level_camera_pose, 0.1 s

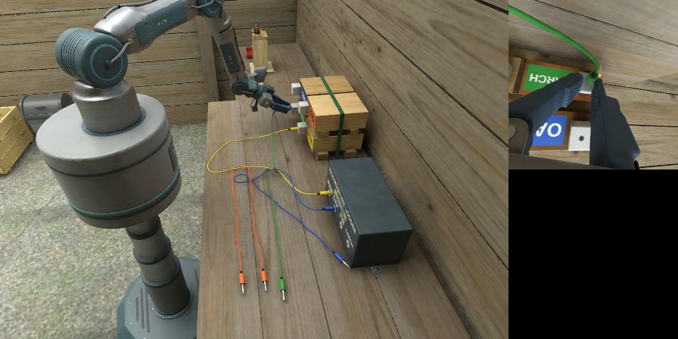R 112 731 1293, 79 57 21, -16 -14 98, 19. Camera 810, -3 65 76, 100 4 0
R528683573579557521484486598019

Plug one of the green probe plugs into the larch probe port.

R523685573580557518488486598019
